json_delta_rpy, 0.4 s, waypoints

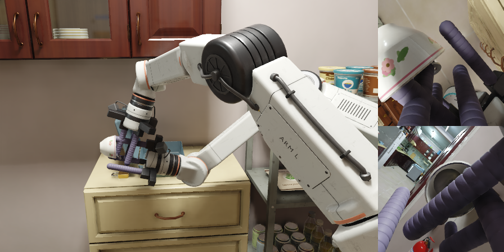R 785 170 165, 59 75 28, -18 -22 96, 72. L 768 148 150, 22 28 -93, 40 -90 -18, 27. Camera 94 669 475, 62 -74 -27, -77 -64 -1

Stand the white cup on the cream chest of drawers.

{"right": {"position": {"x": 1.5, "y": -6.4, "z": 0.2}, "rotation": {"roll": -0.1, "pitch": 1.6, "yaw": 0.0}, "grip": 0.59}, "left": {"position": {"x": -21.0, "y": -30.2, "z": 77.2}, "rotation": {"roll": -1.2, "pitch": -0.8, "yaw": -3.6}, "grip": 0.20}}
